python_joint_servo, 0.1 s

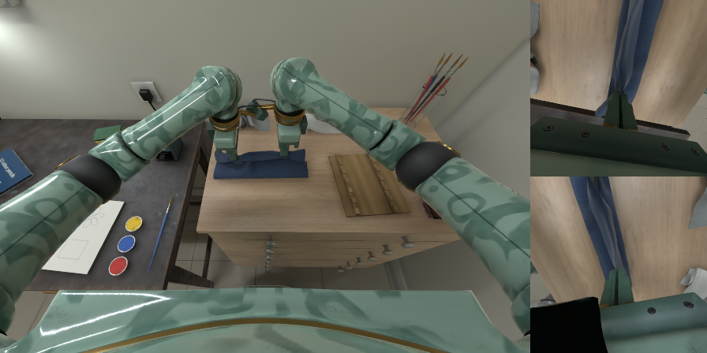R joints 67 13 -62 86 107 -134 19, 501 -53 904, 0 0 -100, 100 3 0, 2. L joints 62 18 -58 93 107 -137 20, 494 91 896, 1 1 -100, -100 0 -1, 2. Torso joints 317. Base. Head 0 58. Camera 143 0 1338, 53 0 -85, 0 -100 0
right.servo_j([1.168, 0.228, -1.074, 1.503, 1.869, -2.340, 0.328])
right.gripper.move(0.002)
left.servo_j([1.087, 0.322, -1.008, 1.618, 1.860, -2.395, 0.356])
left.gripper.move(0.002)
torso.move(0.317)
base.move(0.000, 0.000, 0.000)
head.move(0.001, 1.013)

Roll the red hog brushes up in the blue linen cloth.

right.servo_j([1.200, 0.251, -1.108, 1.558, 1.943, -2.356, 0.421])
right.gripper.move(0.003)
left.servo_j([1.113, 0.348, -1.038, 1.671, 1.922, -2.408, 0.418])
left.gripper.move(0.003)
